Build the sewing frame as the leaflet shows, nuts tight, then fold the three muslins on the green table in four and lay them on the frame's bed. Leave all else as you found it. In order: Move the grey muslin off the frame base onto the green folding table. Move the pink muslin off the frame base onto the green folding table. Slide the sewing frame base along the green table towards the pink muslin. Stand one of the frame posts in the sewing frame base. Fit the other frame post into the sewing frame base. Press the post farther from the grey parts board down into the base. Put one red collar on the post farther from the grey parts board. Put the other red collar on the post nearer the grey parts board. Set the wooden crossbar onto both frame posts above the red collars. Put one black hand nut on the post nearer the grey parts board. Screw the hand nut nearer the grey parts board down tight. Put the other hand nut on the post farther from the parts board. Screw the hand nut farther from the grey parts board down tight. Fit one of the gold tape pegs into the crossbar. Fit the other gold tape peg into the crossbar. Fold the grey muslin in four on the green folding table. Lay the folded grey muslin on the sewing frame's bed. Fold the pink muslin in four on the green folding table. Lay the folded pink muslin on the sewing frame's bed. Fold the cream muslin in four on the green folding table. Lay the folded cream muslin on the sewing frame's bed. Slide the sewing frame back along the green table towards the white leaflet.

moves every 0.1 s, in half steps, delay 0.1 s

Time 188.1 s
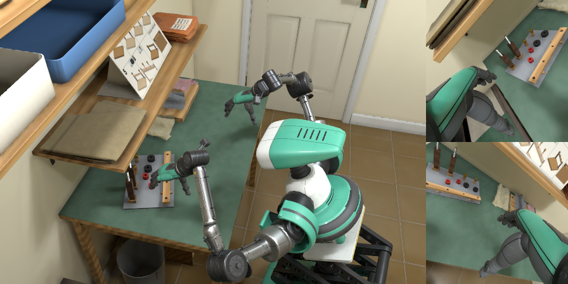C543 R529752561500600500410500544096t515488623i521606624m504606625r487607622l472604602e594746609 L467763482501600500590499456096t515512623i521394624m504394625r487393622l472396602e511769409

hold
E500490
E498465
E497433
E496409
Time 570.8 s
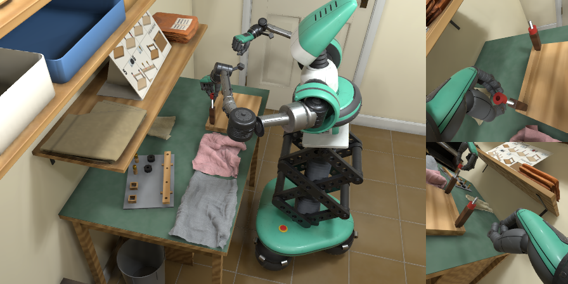C543 R535782728461586468432450447000t535565602i520542564m505540564r490538559l478537555e641763720 L502772628500600500550500414019t515471625i524438626m506437625r490457556l478458551e526728522

Lt501492498i500504499m500503499
Lt501493499m500502499l501501501
L500500500r500500501
hold
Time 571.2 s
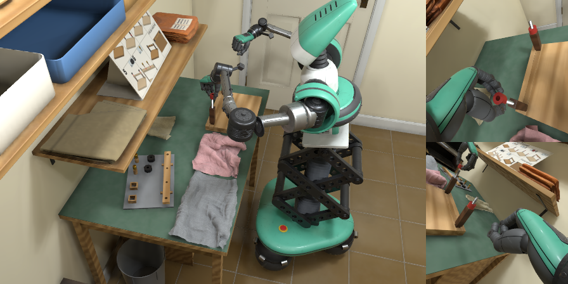C543 R535782728461586468432450447000t535565602i520542564m505540564r490538559l478537555e641763720 L502772628500600500550500414019t514471625i524438626m506437625r490457556l478458551e526728522

Lr500501501l500500501
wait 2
L498502498500500498500
L498504498501500496500
L498504500501500494500
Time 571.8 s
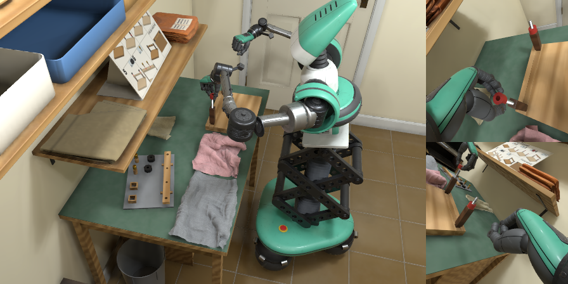C543 R535782728461586468432450447000t535565602i520542564m505540564r490538559l478537555e641763720 L502772628501600500550500414019t514471625i524438626m506437625r490458558l478459553e526729522

L498502500501502494500t502493498r500500501
L498504500501502494500
L498504500501500494500
hold
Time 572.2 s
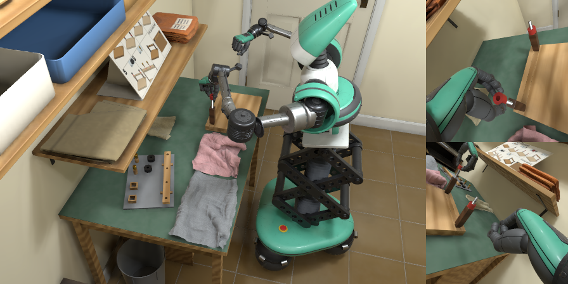C543 R535782728461586468432450447000t535565602i520542564m505540564r490538559l478537555e641763720 L502773628505600501550498413019t515471625i524438626m506437625r490458558l478459553e526730522

hold
L500502500
L500504500
L500506498m500503499r500500499
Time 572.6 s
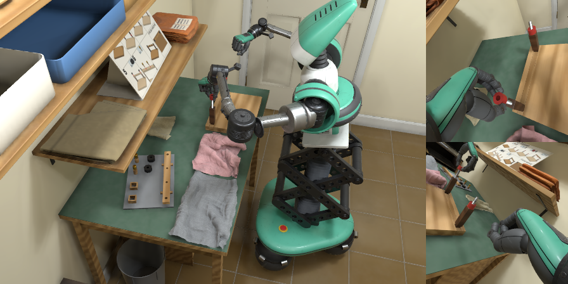C543 R535782728461586468432450447000t535565602i520542564m505540564r490538559l478537555e641763720 L502774628507600501550498413019t515471625i524437626m506437625r490458559l478459553e526730522

L500506498t502492498
L502506500
L502506500i499505499
L500506500r500499499
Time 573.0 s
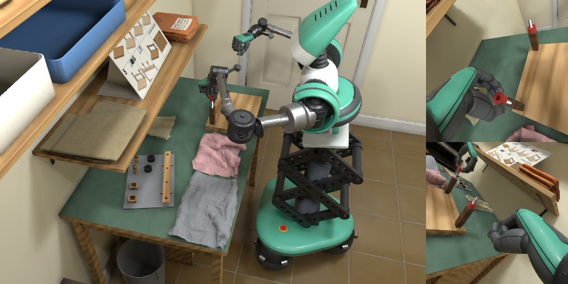C543 R535782728461586468432450447000t535565602i520542564m505540564r490538559l478537555e641763720 L502775628507600501550498413019t516471625i524437626m506437625r490458558l478459553e526731522

L500506500l501500499
L500504500t501492498e500494500
L502504500
L500500500i499506498
